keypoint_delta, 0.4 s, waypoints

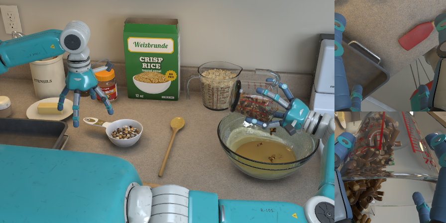R 238 589 997, -85 -20 48, 50 -59 64, 108, tips 0 -62 124, 60 0 124, 0 59 123, -62 0 123. L -239 627 1026, 0 100 0, 99 0 -17, 126, tips 0 73 123, 73 0 123, 0 -73 123, -73 0 123. Camera 811, -1 53 85, 100 2 0

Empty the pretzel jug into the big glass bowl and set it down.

R513493501509443510513484488t500541494i443500484m500445487r558500486 L500500500499500500499500500
